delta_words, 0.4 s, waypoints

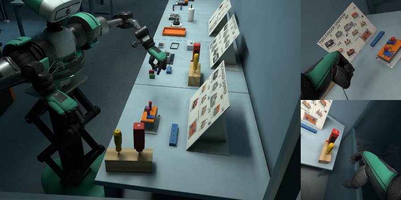R -273 608 762, 0 100 0, 90 0 -43, 65, tips 15 6 124, 23 87 126, 6 87 125, -10 40 66, -21 39 59. L 42 686 1293, 0 100 -1, -87 0 48, 0, tips 21 -45 80, 17 -48 124, 6 -44 74, -10 -40 66, -22 -39 60. Base. Camera 883, 0 55 83, 100 0 0

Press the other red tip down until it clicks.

R right 0t499499500m500501500r500500500l500500500 L right 14 up 11 away 56 ccw 3t500500501i500500501m500500500r500500500 B500500500
